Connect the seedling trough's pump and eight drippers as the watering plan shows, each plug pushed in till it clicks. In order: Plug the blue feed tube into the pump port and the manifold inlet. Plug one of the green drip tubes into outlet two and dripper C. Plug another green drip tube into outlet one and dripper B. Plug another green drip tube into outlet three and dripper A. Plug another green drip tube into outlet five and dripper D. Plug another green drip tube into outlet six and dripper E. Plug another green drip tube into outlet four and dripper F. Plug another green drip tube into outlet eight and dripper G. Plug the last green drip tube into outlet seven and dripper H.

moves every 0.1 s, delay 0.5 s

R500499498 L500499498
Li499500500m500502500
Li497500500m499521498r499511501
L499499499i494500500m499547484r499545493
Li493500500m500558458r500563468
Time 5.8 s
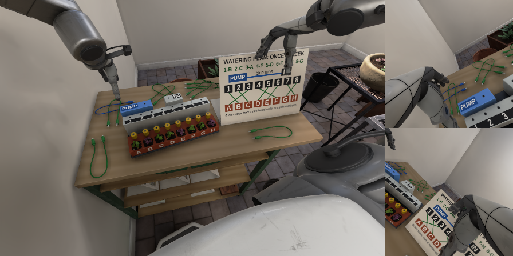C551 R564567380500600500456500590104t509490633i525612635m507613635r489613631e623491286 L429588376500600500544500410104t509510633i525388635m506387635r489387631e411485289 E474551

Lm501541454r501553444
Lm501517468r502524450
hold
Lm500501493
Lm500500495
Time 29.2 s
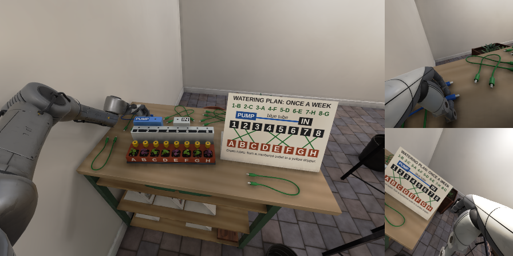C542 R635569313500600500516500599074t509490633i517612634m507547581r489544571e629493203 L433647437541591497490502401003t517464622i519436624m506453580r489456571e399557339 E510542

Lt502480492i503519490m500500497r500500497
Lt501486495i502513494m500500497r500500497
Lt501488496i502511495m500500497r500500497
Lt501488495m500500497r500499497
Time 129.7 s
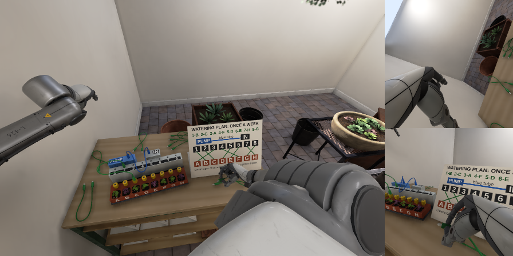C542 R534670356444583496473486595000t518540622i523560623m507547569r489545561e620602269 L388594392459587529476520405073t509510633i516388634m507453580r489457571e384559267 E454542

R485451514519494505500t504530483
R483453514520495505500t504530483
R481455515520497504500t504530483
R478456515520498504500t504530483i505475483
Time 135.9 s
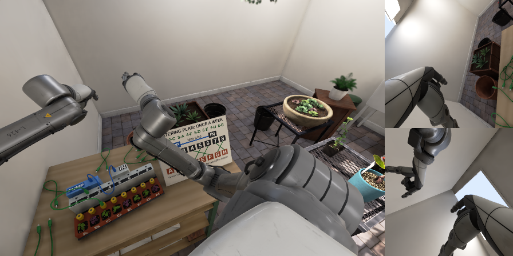C542 R447571393481541589441422523074t509490633i516613634m506547580r489543571e525635328 L389594392459587529476520405073t509510633i516388634m507453580r489457571e386559267 E454542

B507496451
R500498497 B506498462
B504499475
B502499488
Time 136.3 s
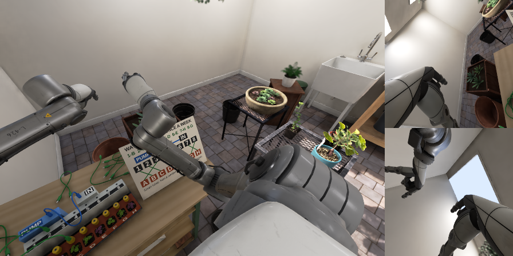C542 R447571393481541589441422523074t509490633i516613634m506547580r489543571e525635328 L389594392459587528476520405073t509510633i516388634m507453580r489457571e385559266 E454542

hold
hold
hold
hold
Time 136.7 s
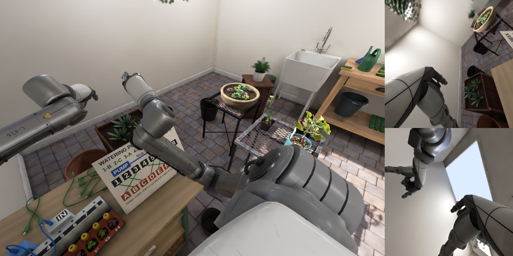C542 R447571392481541589441422523074t509490633i516613634m506547580r489543571e525635327 L389594391459587528476519405073t509510633i516388634m507453580r489457571e385559266 E454542

E501500
L500499498 E516500
E544500
E580500
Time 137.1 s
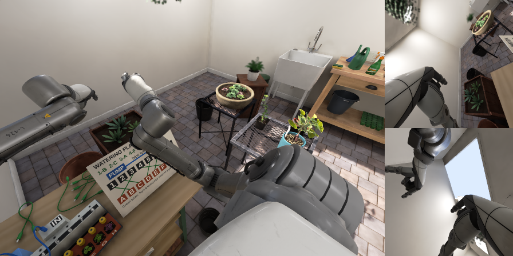C542 R446570392481541589441422523074t509490633i516613634m506547580r489543571e525635328 L388594391459587529476520405073t509510633i516388634m507453580r489457571e385559267 E454542

E610500
E627500
E627500
E610500
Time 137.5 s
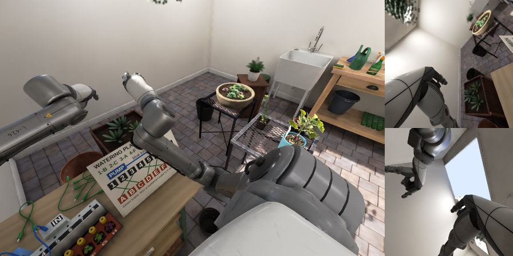C542 R448571393482541589441422523074t509490633i516613634m506547580r489543571e526635328 L390594393459587529475520405073t509510633i516388634m507453580r489457571e385559268 E455542

E577500
hold
hold
hold
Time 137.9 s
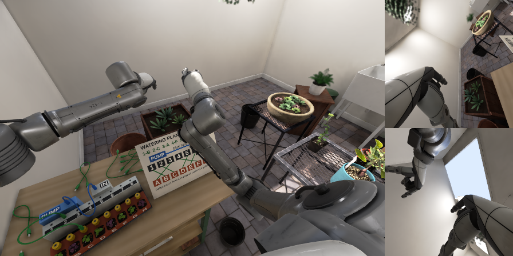C542 R511571401516541590454422544074t509490633i516613634m506547580r489543571e559635311 L457594422473587542441520422073t509510633i516388634m507453580r489457571e406559308 E477542

hold
hold
hold
L498500498500499499500t500499500i500501500
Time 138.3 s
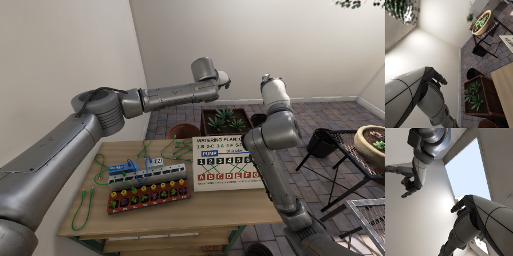C542 R573571384549541577474422558074t509490633i516613634m506547580r489543571e583635283 L531594424491587549416520450073t509510633i516388634m507453580r489457571e440559338 E499542

L494507498497496497500t501494501i500504501
L489516497494493495500t502491501i500506501
L482528497492491493500t502490501i500506500
L478538496491489491500t502490500i500506499
L474545496491488490500t502491498
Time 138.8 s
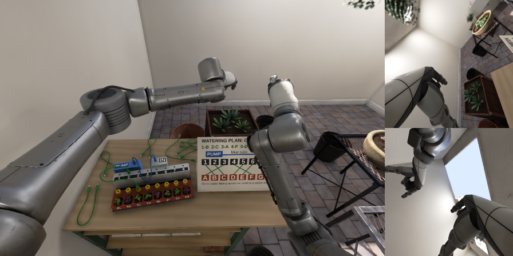C542 R576571382551541576475422558074t509490633i516613634m506547580r489543571e584635281 L534594423492587549415520451073t509510633i516388634m507453580r489457571e442559339 E500542

L472548496491488490500t502491495
L471548495491488489500t502491492i499503498e483535489
L471548494491488489500t502491491i499507496
L470548494491488489500t502490493i500510493
